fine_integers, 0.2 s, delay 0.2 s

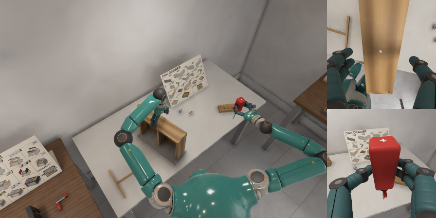R 550 -328 335, 92 26 -29, 28 -96 3, 34, tips 0 -22 142, 12 29 147, -12 30 147. L 525 181 324, 0 1 -100, 68 -73 -1, 111, tips 0 65 145, 12 -63 147, -12 -63 147. Base. Camera -203 241 1403, 60 -6 -80, -13 -99 -2
54973,-32791,33509,-23818,-3582,-17800,3445,0,-2205,14225,1151,2945,14743,-1152,2955,14743,52474,18147,32449,-29169,-11466,2,11071,0,6461,14545,1152,-6350,14697,-1152,-6290,14682,0,0,0

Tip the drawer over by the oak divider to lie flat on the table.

54935,-32783,33592,-23811,-3588,-17814,1974,0,1765,11652,1151,-876,13141,-1152,-868,13232,52449,18144,32427,-29172,-11463,-3,11056,0,6451,14550,1152,-6344,14696,-1151,-6285,14679,1770,-1232,375
